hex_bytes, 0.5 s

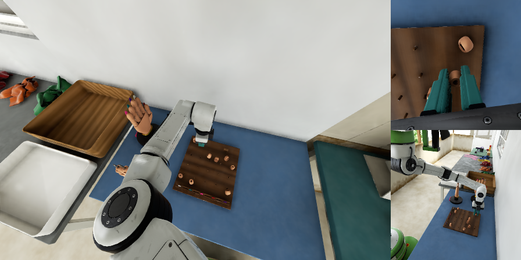R 32 580 279, 0 100 1, 16 -1 99, 18. Base. Head 10 59. Camera 1439, 0 86 52, 100 0 0

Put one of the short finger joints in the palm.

B3B576422800800800E54800800800800800
